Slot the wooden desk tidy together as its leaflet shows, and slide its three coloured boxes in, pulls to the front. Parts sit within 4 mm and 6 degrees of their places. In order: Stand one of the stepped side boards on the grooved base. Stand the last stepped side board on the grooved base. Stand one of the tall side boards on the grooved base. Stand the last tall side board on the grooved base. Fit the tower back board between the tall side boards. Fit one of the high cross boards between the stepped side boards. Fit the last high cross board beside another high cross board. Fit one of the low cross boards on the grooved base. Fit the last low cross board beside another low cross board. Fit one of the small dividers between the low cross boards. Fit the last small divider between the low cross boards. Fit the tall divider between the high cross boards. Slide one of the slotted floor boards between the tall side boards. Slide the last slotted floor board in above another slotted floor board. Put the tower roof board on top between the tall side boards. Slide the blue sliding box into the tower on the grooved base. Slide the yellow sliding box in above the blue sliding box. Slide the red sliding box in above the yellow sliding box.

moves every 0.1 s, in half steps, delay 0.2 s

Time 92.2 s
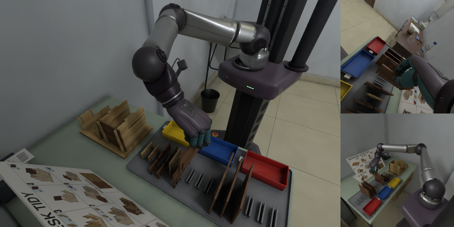C542 R513592325500600500584500446000t515540624i520556625m504555624r490540566l479539560e501537424

R422482540500532500500
R400478552500542500500
R385474559500548498500
R380472562500548498500e506494562
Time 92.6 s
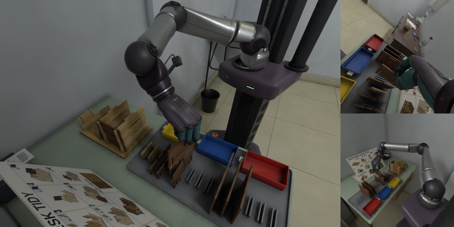C542 R503589330500600500576500435000t515540624i520556625m504555624r490540566l479539560e502534430

R380472562500550498500
R380472562500550500500
R380472562500550500500
R379472560500550500500
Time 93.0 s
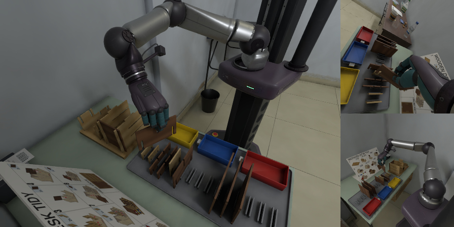C542 R483585340501600499554499416000t515540624i520556625m504555624r490540566l479539560e503533440

R379472560498550500500
R379472560500550500500e506496521
R380472562500550500500
R382472562500550500500
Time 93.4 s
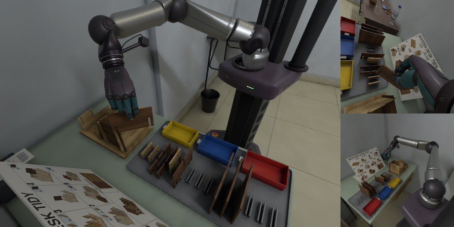C542 R463581349502600498529498404000t515540624i520556625m504555624r490540566l479539560e505531446

R382474562500550500500
R382472562500550500500
R381472560500550500500
R379472560500550500500
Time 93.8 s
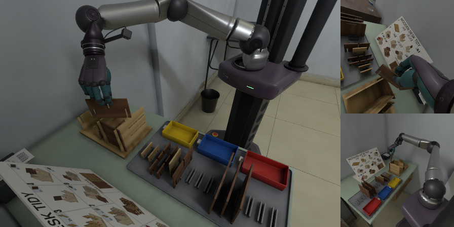C542 R443577359502600498500498400000t515540624i520556625m504555624r490540566l479539560e505530446

R381472560498550500500
R383478560498550500500
R395504555500546500500
R411538546500538500500
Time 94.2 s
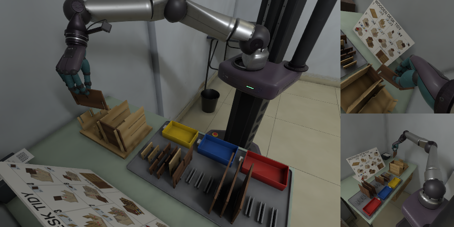C542 R423572369502600496472497404000t515540624i520556625m504555624r490540566l479539560e504531440

R441582530500524500500e480560483
R470612514
R491612506500506502500
R500592502
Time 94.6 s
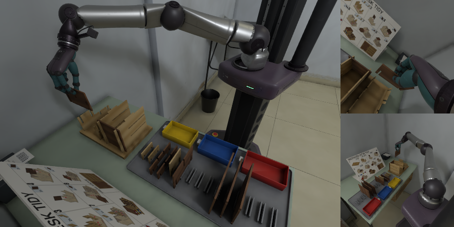C542 R411583375502600496456497410000t515540624i520556625m504555624r490540566l479539560e501539436

R504556499
hold
hold
hold
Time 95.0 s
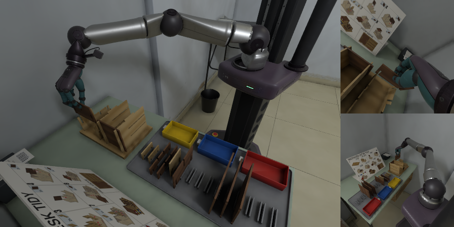C542 R410595376502600496455497411000t515540624i520556625m504555624r490540566l479539560e500543440

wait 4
R504498499
hold
hold
hold
R502506500500498500500
R502518498
R504538497
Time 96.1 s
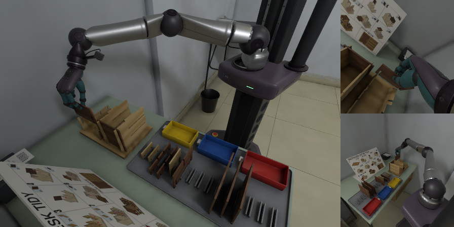C542 R411595375501600496455497411000t515540624i520556625m504555624r490540566l479539560e500544440

R504554497
R504554499
R502546502
R502528502
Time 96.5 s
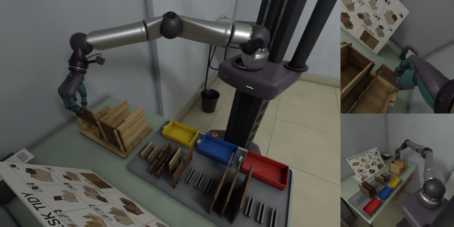C542 R411602375502600496456497410000t515540624i520556625m504555624r490540566l479539560e499547440

hold
hold
hold
hold
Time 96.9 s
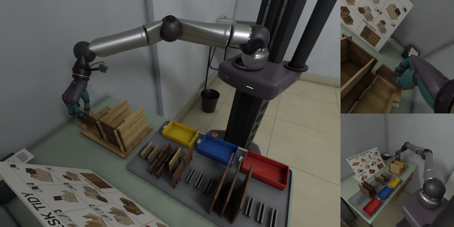C542 R411607375502600496456497410000t515540624i520556625m504555624r490540566l479539560e499549440

R502500500
R500502498
hold
R502502500
hold
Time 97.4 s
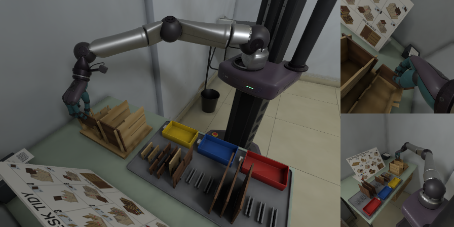C542 R410607375502600496456497410000t515540624i520556625m504555624r490540566l479539560e499549440

R504500501
R507500503
hold
hold
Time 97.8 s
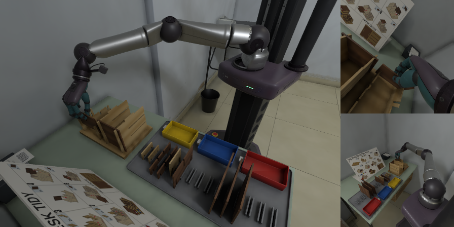C542 R411608375502600496456497410000t515540624i520556625m504555624r490540566l479539560e499550440

hold
R502498500
R500500498
hold
R502502500
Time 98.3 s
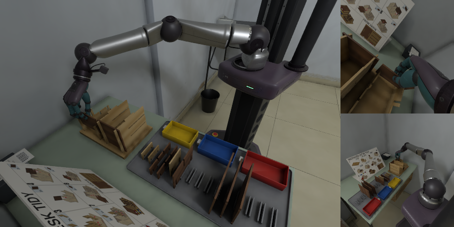C542 R411608375502600496456497410000t515540624i520556625m504555624r490540566l479539560e499549440

hold
hold
hold
hold
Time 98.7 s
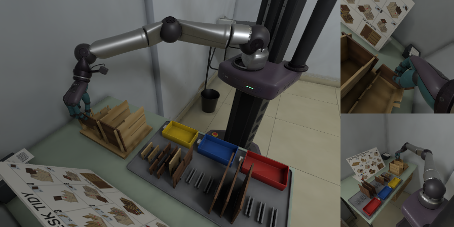C542 R410608375502600496456497410000t515540624i520556625m504555624r490540566l479539560e499550440

R502514500
R502532500498500498500
R502544500
R504544499
R504532501
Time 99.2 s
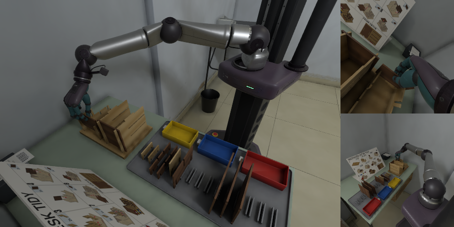C542 R410612375502600496456497410000t515540624i520556625m504555624r490540566l479539560e499552440

R504520501
R502510502
R502504500
hold
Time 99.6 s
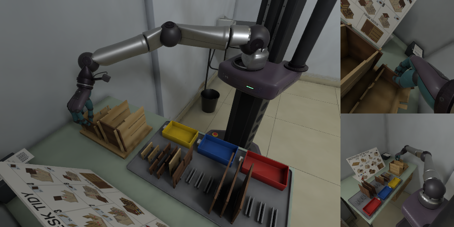C542 R411617375502600495456497410000t515540624i520556625m504555624r490540566l479539560e498555440

hold
hold
Rt499496499i499503500m500503500
Rt500498499
Rt501498499i499503500m501503500
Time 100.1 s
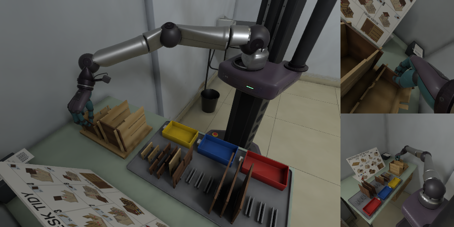C542 R410618375502600495456497410001t515540624i520557625m504555624r490540566l479539560e498555440

Rt500495500i500503500m500503500
Rt499497501i501503500m500503500
Rm500503501
Ri501501500
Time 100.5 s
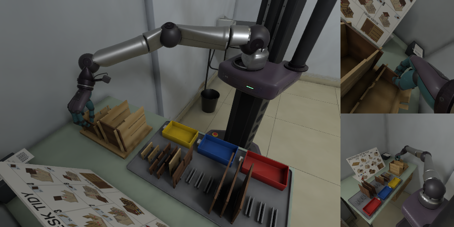C542 R411618375502600495456497410010t515535624i519561625m504560624r490540566l479539560e498555440

Rt499500500
Ri501500500m500500501
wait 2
R502474500t501497500i503500500m502500500
R502446500
R504408499e504460499
R510386498500498502500e504450501
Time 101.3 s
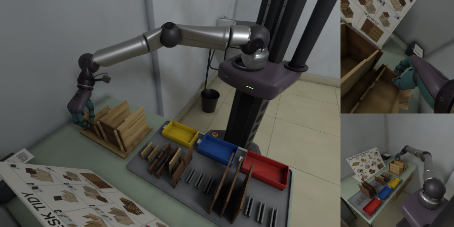C542 R410616375502600495456497410013t514533624i523562625m505561625r490540566l479539560e498553440

R530384488502488502500
R556402475502476502500
R582440461502464502500
R599474454502458502500
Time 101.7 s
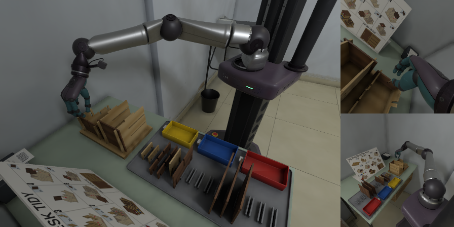C542 R412601375502600495457497410014t515532624i524562625m506561625r490540566l479539560e500547441

R610496450502454502500
R616504447502452502500
R616506447502450502500e503494516
R616508447502450502500e502496508
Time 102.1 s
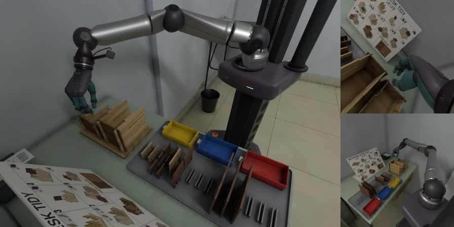C542 R426594368501600497478498402014t515532624i524562625m506561625r490540566l479539560e502540445

R616508447502450502500e498502500
R615510445504452501500e499502494
R615508445504452501500
R615508445504452501500
